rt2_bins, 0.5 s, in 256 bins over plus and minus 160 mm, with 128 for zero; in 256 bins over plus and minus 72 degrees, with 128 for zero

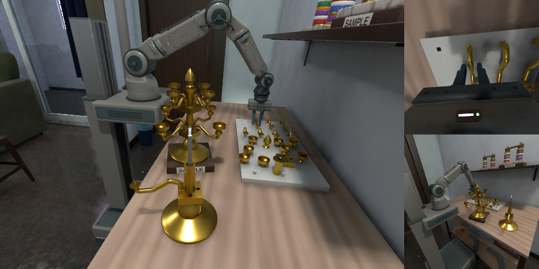R 627 99 41, 0 4 -100, 100 0 0, 25. Base. Camera 439 -885 439, -9 89 -45, 99 12 3

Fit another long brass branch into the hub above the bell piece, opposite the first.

0 128 128 130 128 128 129 255 128 128 128
